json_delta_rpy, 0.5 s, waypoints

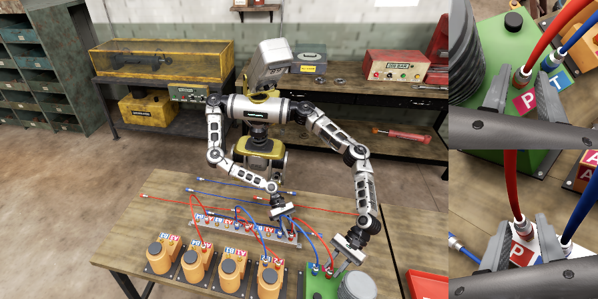R 477 234 876, 59 53 -61, 67 -75 0, 29. L 627 387 929, 57 -45 -69, -62 -79 0, 29. Base. Camera 1146 200 1838, -74 -27 -62, -29 95 -6

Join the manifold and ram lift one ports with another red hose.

{"right": {"position": {"x": -11.5, "y": -8.0, "z": 8.6}, "rotation": {"roll": -0.2, "pitch": 0.2, "yaw": 0.2}}, "left": {"position": {"x": -16.9, "y": 10.0, "z": 7.7}, "rotation": {"roll": 1.3, "pitch": 1.6, "yaw": -0.8}}}
